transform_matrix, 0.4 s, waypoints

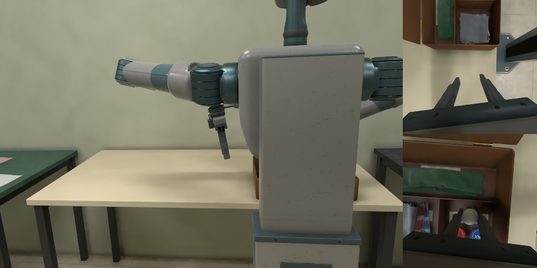R 439 -202 38, 18 0 -98, -7 -100 -1, 41. L 409 214 156, 0 -17 -98, -99 -16 3, 61. Base. Camera -833 147 535, 97 13 -23, 12 -99 -4
right matrix: 0.982 -0.070 0.176 0.439 -0.071 -0.997 -0.001 -0.202 0.175 -0.011 -0.984 0.038; gripper: 0.041
left matrix: 0.167 -0.986 0.001 0.409 -0.971 -0.165 -0.173 0.214 0.171 0.028 -0.985 0.156; gripper: 0.061
base: 0.000 0.000 0.000

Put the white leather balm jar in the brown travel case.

right matrix: 0.982 -0.070 0.176 0.439 -0.072 -0.997 0.000 -0.202 0.175 -0.013 -0.984 0.039; gripper: 0.057
left gripper: 0.071
